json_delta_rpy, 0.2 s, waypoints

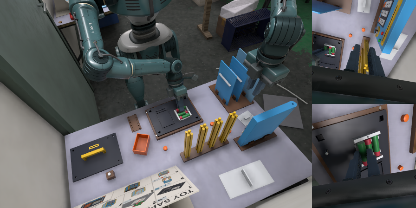R 406 10 52, 40 -1 -92, 92 1 40, 13. L 575 189 277, 1 -1 -100, 100 4 1, 18. Base. Camera 843 -202 768, -57 13 -81, 35 93 -10

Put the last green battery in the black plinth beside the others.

{"right": {"position": {"x": 0.0, "y": 0.0, "z": -8.0}, "grip": 0.08}, "left": {"position": {"x": 0.0, "y": 0.2, "z": 0.3}}}
